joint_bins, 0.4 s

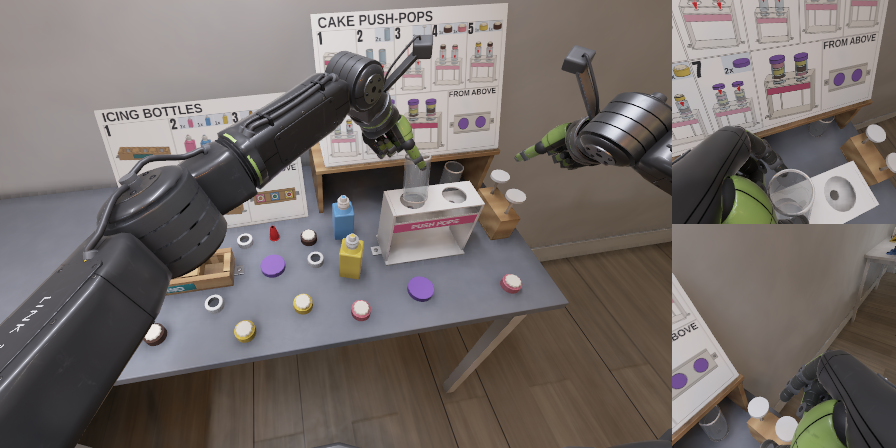R joints 42 78 -36 115 40 -78 117, 519 -453 1047, 57 20 -80, 32 -95 0, 26, tips 15 18 124, 15 75 126, 6 43 74, -10 40 66, -21 39 59. L joints 83 -16 -71 41 72 -62 66, 563 -249 1026, -32 -57 -76, -94 9 32, 26, tips 16 -19 124, 16 -75 125, 6 -45 63, -10 -43 56, -22 -42 51. Torso joints 433. Base. Head -10 48. Camera 101 -18 1400, 65 -11 -75, -17 -98 0

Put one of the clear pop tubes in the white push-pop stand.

128 128 128 128 128 128 128 69 128 128 128 128 128 128 128 128 128 128 128 128 128 128 128 130 138 106 148 128 145 145 30 128 128 128 128 128 128 128 128 128 128 128 128 128 128 128 127 128 128 128 128 128
